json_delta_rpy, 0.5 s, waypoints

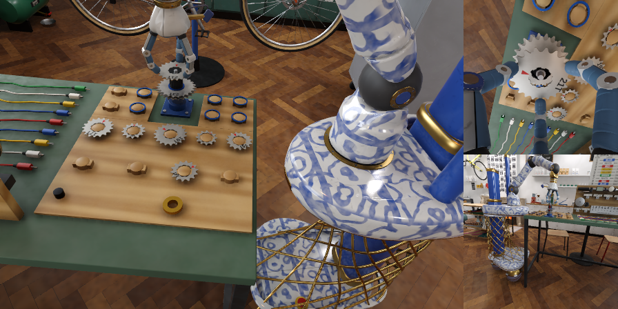R 480 -231 993, -4 0 -100, 32 95 -1, 69, tips 0 -41 147, 38 22 147, -37 21 147. Base. Camera 460 484 1401, -15 -69 -71, -99 13 8

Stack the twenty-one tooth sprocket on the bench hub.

{"arm": {"position": {"x": 3.2, "y": 0.6, "z": -13.1}, "rotation": {"roll": -0.9, "pitch": 5.3, "yaw": 0.1}, "grip": 0.38, "thumb": {"thumb_x": 0.0, "thumb_y": 9.0, "thumb_z": -1.9}, "index": {"index_x": -11.9, "index_y": -7.2, "index_z": -2.9}, "middle": {"middle_x": 12.4, "middle_y": -6.4, "middle_z": -3.0}}}
